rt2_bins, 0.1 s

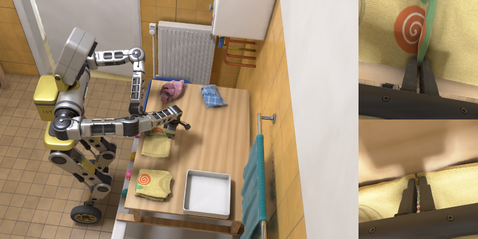R 532 -16 836, -12 1 -99, -10 -99 0, 6. L 410 -6 838, 28 -3 -96, -10 -99 1, 6. Base. Camera 529 -1216 2484, 3 62 -78, 100 1 4

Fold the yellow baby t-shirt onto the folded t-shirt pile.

0 128 128 128 128 128 128 246 128 128 128 128 128 128 246 128 128 128
